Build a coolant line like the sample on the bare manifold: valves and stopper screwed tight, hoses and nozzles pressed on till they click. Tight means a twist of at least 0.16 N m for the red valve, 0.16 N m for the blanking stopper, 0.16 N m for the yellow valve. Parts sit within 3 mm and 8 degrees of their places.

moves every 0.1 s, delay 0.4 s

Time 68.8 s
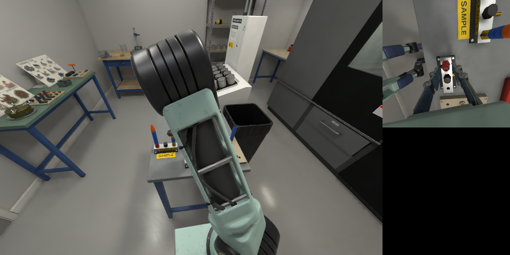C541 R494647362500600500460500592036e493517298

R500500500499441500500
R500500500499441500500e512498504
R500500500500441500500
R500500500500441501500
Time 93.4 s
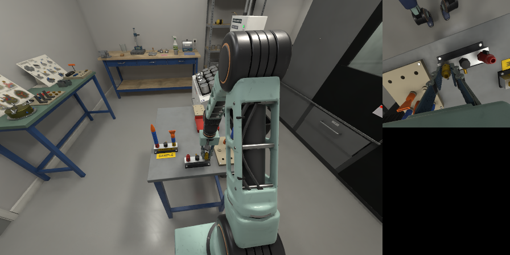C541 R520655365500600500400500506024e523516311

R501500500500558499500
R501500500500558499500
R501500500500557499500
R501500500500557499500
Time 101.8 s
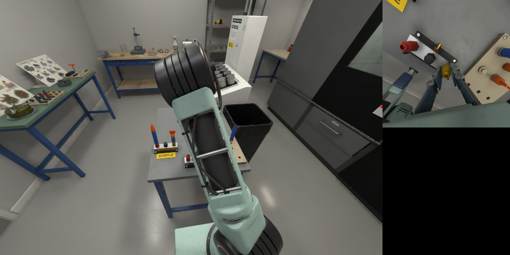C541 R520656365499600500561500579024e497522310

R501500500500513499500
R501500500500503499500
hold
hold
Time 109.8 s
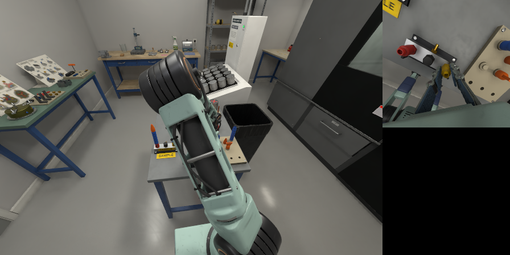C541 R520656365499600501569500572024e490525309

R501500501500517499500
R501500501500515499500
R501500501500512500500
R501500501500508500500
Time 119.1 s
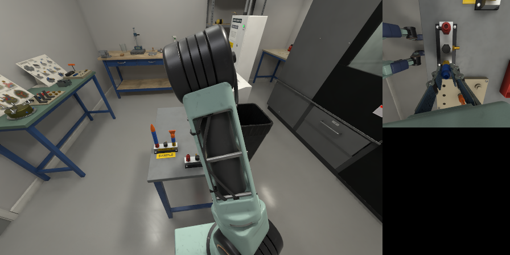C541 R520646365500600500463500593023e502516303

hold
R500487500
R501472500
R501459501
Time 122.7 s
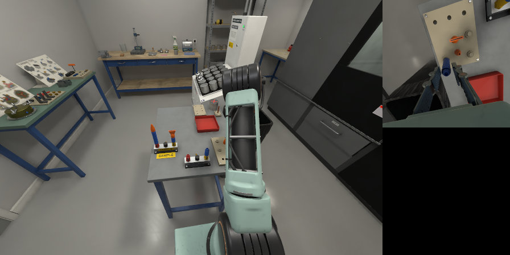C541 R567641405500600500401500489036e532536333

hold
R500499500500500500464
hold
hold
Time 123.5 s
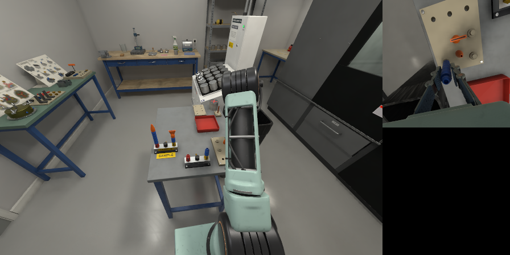C541 R567646405500600500401500489023e532538334

hold
R499485500
R497470499e494488491
R489461493e489481484
R479462487e486476479
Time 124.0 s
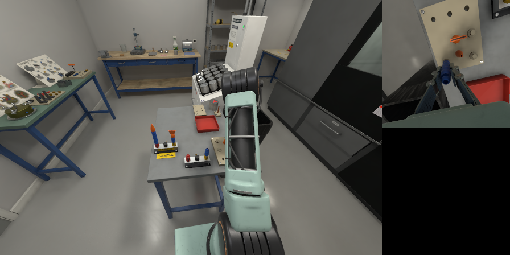C541 R567646405500600500401500489022e532538334

R468471482e482474475
R460483477e479476474
R456492475
R456494474
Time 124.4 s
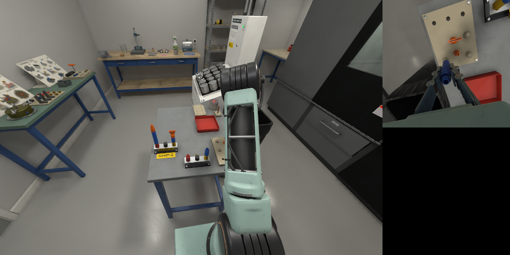C541 R565635404500600500401500488022e530533330

R455495474
R455496474
R456496475
R456496475
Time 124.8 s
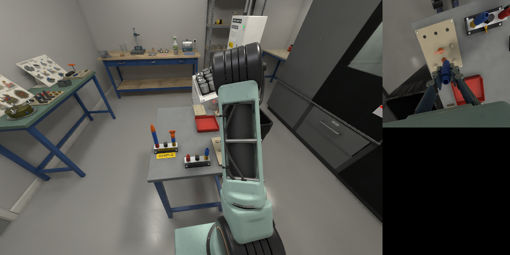C541 R549627395500600501401501489022e522522319

R455496475
R455496474
R455496474
R456497475500500500500
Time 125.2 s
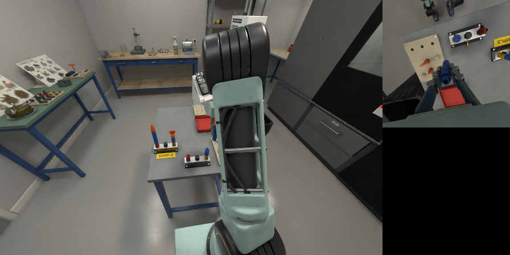C541 R530625383500600500401501489022e515514306

R457502475
R461507477
R474514485
R488518493
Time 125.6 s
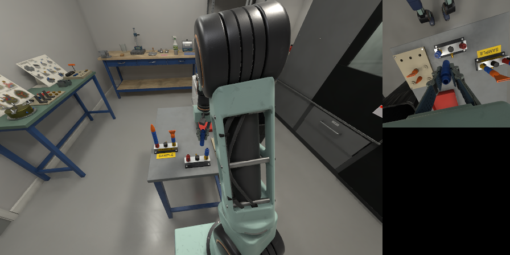C541 R508623370500600500401500489022e512509293

R497514498
R499506500e495502502
hold
hold
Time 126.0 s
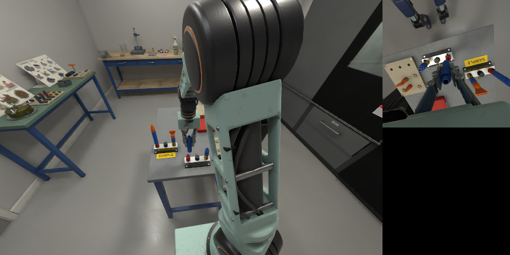C541 R495626362501600501401501489022e509508290

R501500500
hold
hold
hold
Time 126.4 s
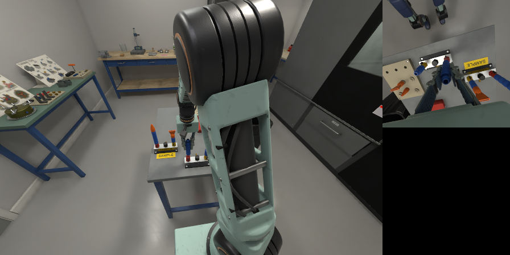C541 R494630362500600500401500489022e507509292

R499506500
R498512500
R499512500
R500509500
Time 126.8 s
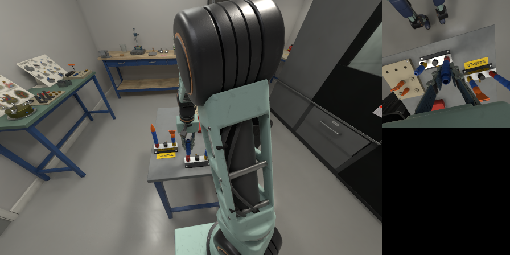C541 R494630362500600500401500489022e507509291

R500509499
R500509499
R500509500
R500512500
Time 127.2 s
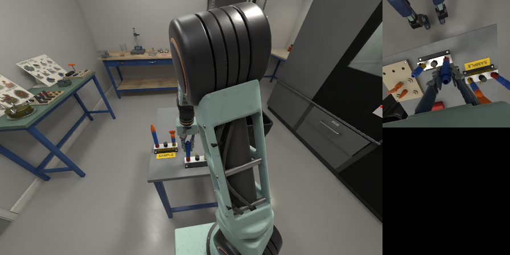C541 R494634362500600500401500489022e506510293

R500512500
hold
hold
R500506500
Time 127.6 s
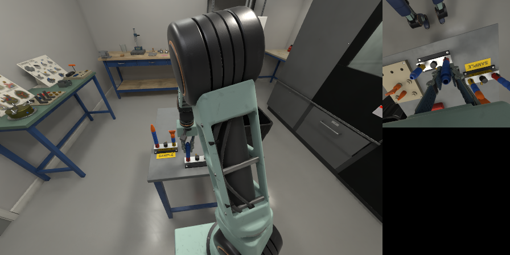C541 R493636362500600500401500489022e505511295

R501501500
R501499500
R501497500
R500497500
hold
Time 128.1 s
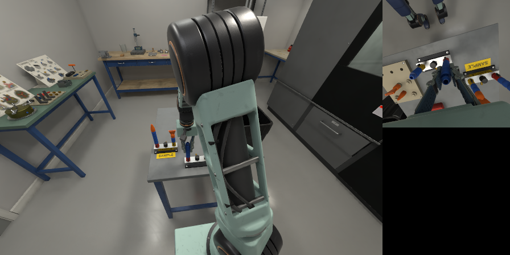C541 R493636362500600500401500489022e505511295

hold
R501497500500499500513
hold
hold
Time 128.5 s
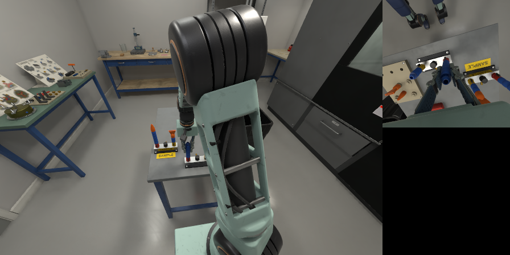C541 R493636361500600500401500489022e506511294

R499501500
hold
hold
hold
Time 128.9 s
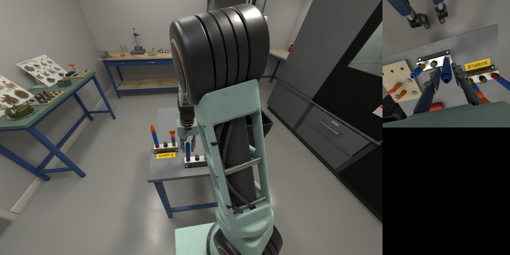C541 R494635362500600500401500488035e506511294

R500485500
R500469500
R501457500500501500500
R504454502
R518464510500502500500
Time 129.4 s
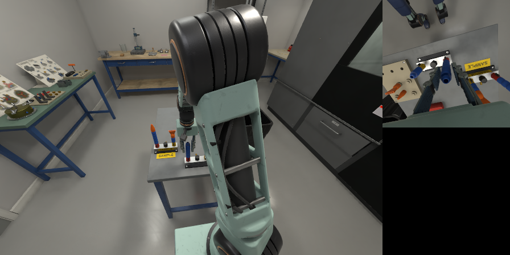C541 R493635362500600500401500488035e507510293

R532479518499504500500
R541497523499505500500
R542511524500505500500
R543516524500505499500
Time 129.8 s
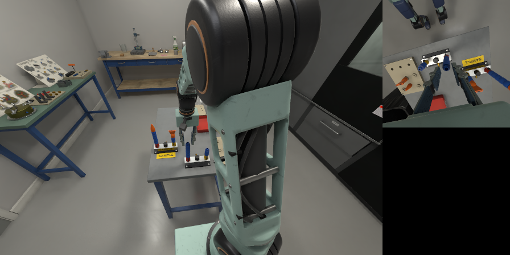C541 R495617363500600501401500489035e513506286

R544516524500505499500e497512529
R543517525500505500500e499513530
R543517525501506500500e503515531
R544517524501506500500
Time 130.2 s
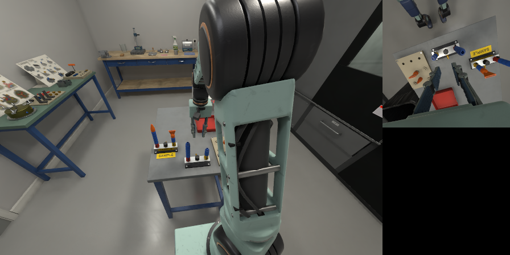C541 R512616372500600500400500496035e513509295

R544517523501505499500
R543518524501505499500
R541520524501505500500
R538526521500504500500
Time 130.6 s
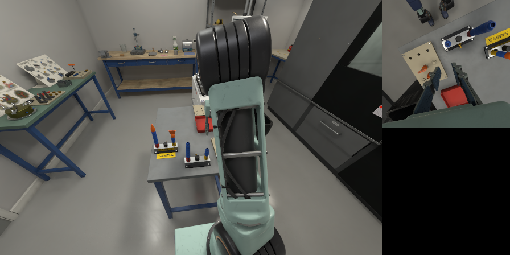C541 R528623382500600500400500503035e514514305

R531532517501504500500
R517531510
R507524504501501499500
R500514501
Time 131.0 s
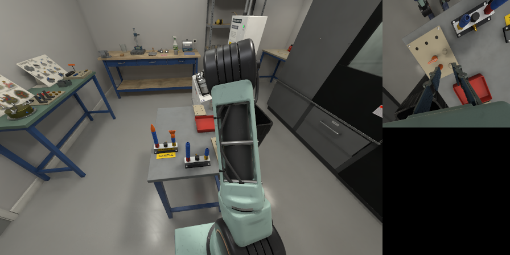C541 R547631393500600500401500511035e519523319

R499507501
hold
hold
R500500499
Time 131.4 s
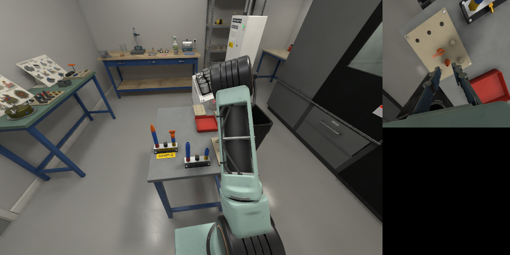C541 R556643398500600500401500515035e523531329

hold
hold
hold
R499509501
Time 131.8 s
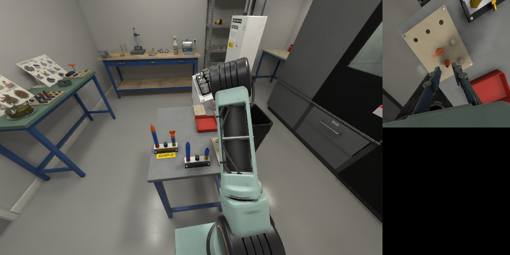C541 R556645398500600500401500515035e523531329

R498519501
R498525500
R499526500
R500523500
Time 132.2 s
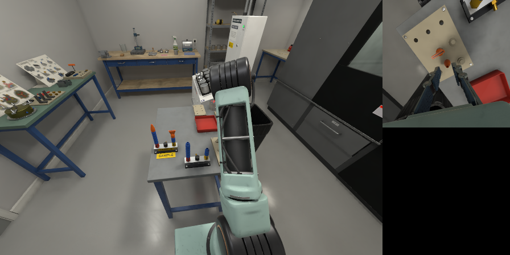C541 R556646398500600500401500515035e523532330

R500518500
R500509500
R500503500
hold
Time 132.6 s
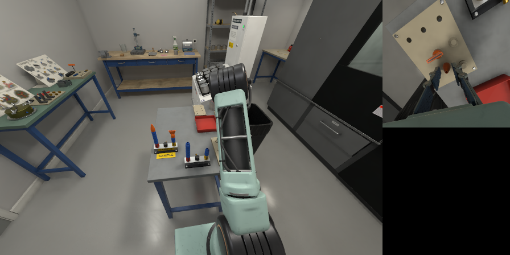C541 R555656398500600500401500515035e524536333

R500500500500500500464
Re497501501
hold
hold
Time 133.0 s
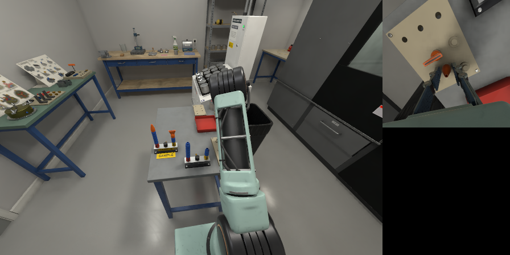C541 R555659398500600500401500515035e524538334

hold
hold
hold
hold
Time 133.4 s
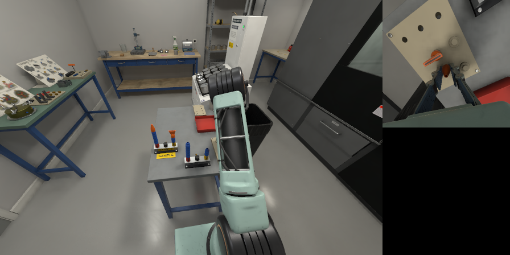C541 R555660398500600500401500515024e523538335

R498484499
R495469497
R485461491
R475463485
R466466481
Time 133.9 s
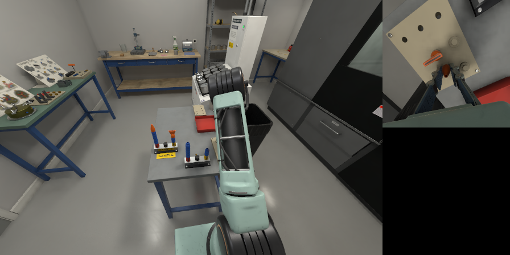C541 R555659398500600500401500515023e523538335

R461470478
R460473477
R461474477
R461474477
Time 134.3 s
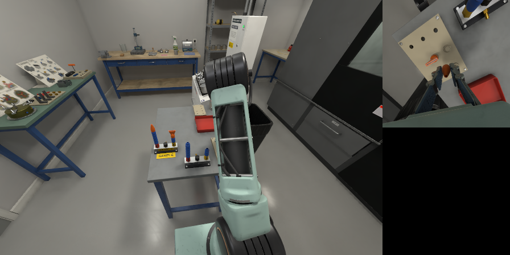C541 R545641392500600501401500515023e518525322

R460474477
R460474477
R460474477e495487468
R460474478
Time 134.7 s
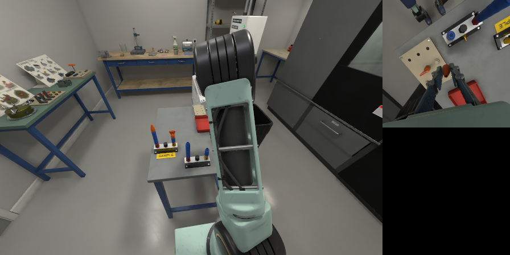C541 R530631383500600501401500515023e513518311

R460475478
R459477477
R460483477
R473499484500500500500
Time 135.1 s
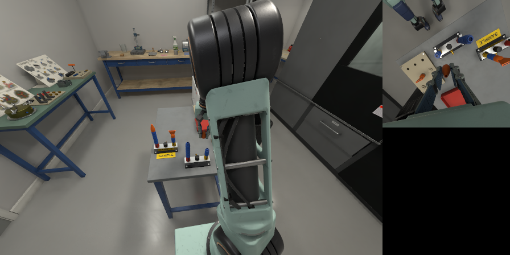C541 R513619373500600501401500515023e511510296

R487513492
R495513498
R498506500
R500502500
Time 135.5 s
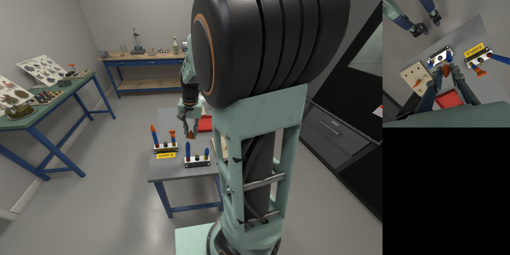C541 R495612362501600501401501515023e512506284

hold
hold
hold
R499505499
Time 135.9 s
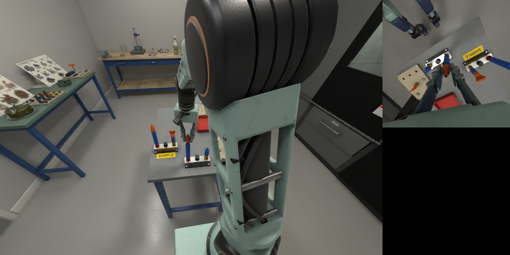C541 R494615362500600500401500515023e511506285

R498511499
R499512499
R500510500
R500509499
R500510499
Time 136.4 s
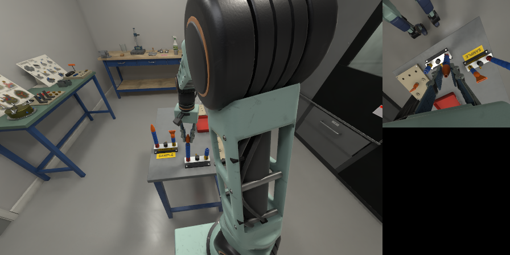C541 R494616361500600500401500515023e510507285

R500513500
R500515500
hold
R500511499
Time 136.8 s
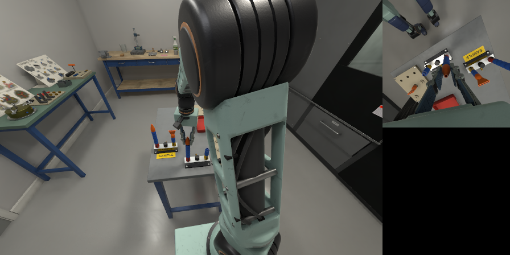C541 R493620362500600501401500515023e509507287

hold
hold
R500506500
R501501500
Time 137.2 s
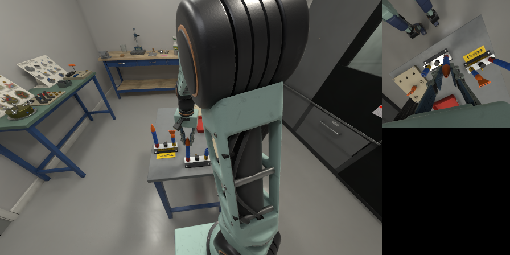C541 R493621362500600501401500515023e508508288

R501499500
R500497500
hold
hold
R500497500500499500512
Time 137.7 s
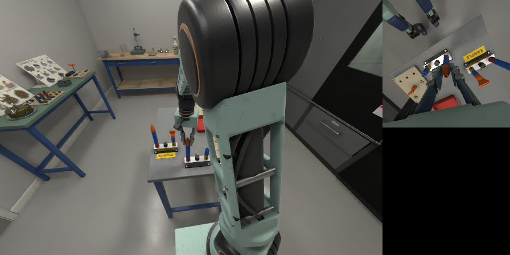C541 R494621361500600501401500515023e509507287

hold
R500498500500500500500
R500501500
hold
